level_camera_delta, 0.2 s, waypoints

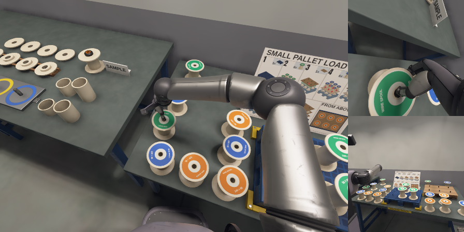R -56 551 382, 14 96 -24, -42 28 86, 19, tips 12 14 104, 17 46 105, 4 44 104, -10 41 102. Base. Camera 635, 0 82 57, 100 0 0

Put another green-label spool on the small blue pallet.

R502467500500500500484t501516497i499490496m500497500r500499500 B500500500
